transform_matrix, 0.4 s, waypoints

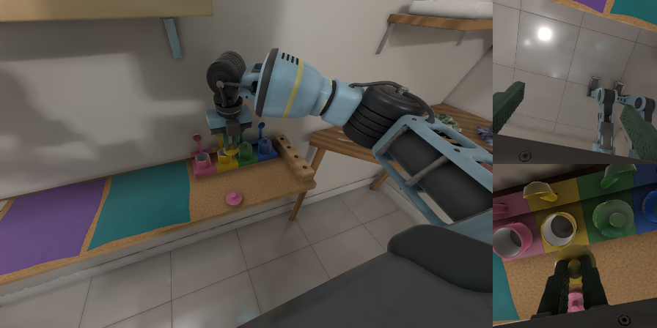R 611 -118 119, 11 1 -99, -2 -100 -1, 15. L 354 352 240, 0 0 -100, 0 -100 0, 110. Base. Head -20 46. Camera 225 -28 441, 65 -24 -72, -35 -94 0
right matrix: 0.994 -0.017 0.108 0.611 -0.018 -1.000 0.005 -0.118 0.108 -0.007 -0.994 0.119; gripper: 0.015
left matrix: 1.000 0.001 0.000 0.354 0.001 -1.000 0.001 0.352 0.000 -0.001 -1.000 0.240; gripper: 0.110
base: 0.000 0.000 0.000
head: -0.352 0.800

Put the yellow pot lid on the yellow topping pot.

right matrix: 0.993 -0.016 0.115 0.649 -0.017 -1.000 0.005 -0.103 0.115 -0.007 -0.993 0.103; gripper: 0.000
left matrix: 1.000 0.001 0.000 0.354 0.001 -1.000 0.000 0.352 0.000 0.000 -1.000 0.240
